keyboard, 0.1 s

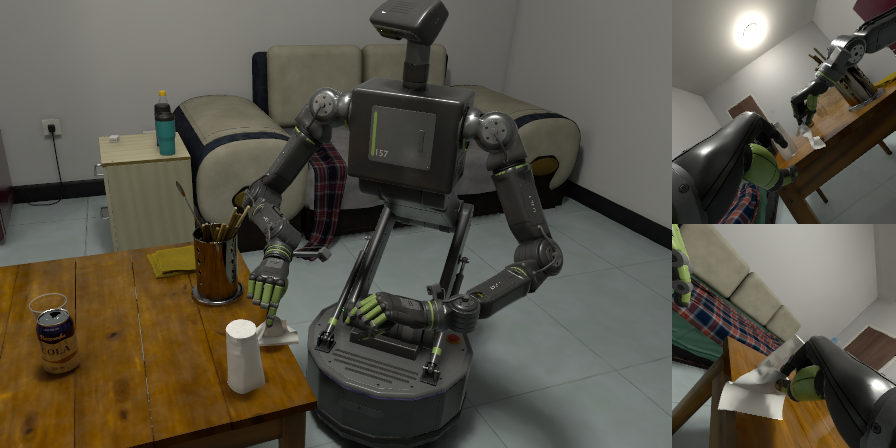R -106 692 977, -13 79 -60, -2 -60 -80, 0, tips 12 42 125, 18 52 126, 7 44 66, -10 42 59, -21 41 54. L 77 700 975, -78 61 -10, 61 79 7, 17, tips 15 -24 124, 15 -69 126, 7 -43 74, -10 -41 66, -21 -39 59. Camera 1323, 2 43 90, 100 -5 0

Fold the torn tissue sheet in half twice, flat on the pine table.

L> x1
